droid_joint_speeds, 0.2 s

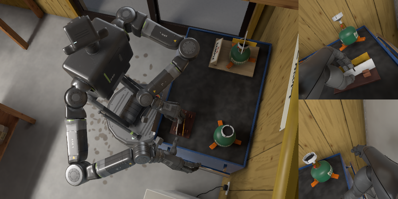R joints 62 58 -55 112 53 -52 94, 549 -177 171, 28 71 -64, 93 -36 0, 96, tips 16 -26 115, 21 119 116, 3 119 117, -12 120 113, -28 115 94. L joints 83 5 -102 113 28 -108 127, 421 -50 42, 35 -7 -94, -90 -32 -31, 13, tips 15 -33 124, 24 -61 125, 7 -61 125, -10 -40 66, -21 -39 60. Torso joints 368. Base. Camera 624 -323 1424, -26 21 -94, 86 50 -13

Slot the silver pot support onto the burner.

[0.00, 0.00, 0.00, 0.00, 0.00, 0.00, 0.00, 0.00, 0.000, 0.000, 0.000, 0.000, 0.000, 0.000, 0.000, 0.000, 0.000, 0.000, 0.000, 0.000, 0.000, 0.000, 0.000, -0.01, 0.01, 0.01, -0.01, -0.01, 0.01, 0.01, 0.93, -0.001, -0.019, 0.002, 0.000, 0.016, 0.000, 0.000, 0.016, 0.000, 0.000, 0.000, 0.000, 0.000, 0.000, 0.000, 0.000, 0.000, 0.000, 0.00]
